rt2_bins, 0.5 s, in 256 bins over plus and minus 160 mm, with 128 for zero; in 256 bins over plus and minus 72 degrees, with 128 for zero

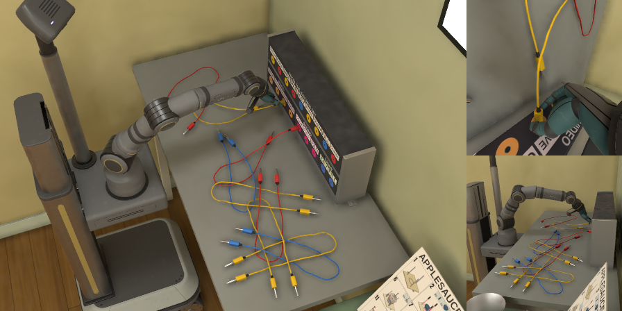R 635 31 61, 72 -29 -63, 0 91 -42, 18, tips 13 18 104, 13 61 105, 5 37 58. Base. Camera 3 -1335 1580, 20 61 -77, 94 -34 -2

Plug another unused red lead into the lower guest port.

0 112 127 139 129 131 123 197 128 128 128 128 128 128 128 128 130 128 128 128
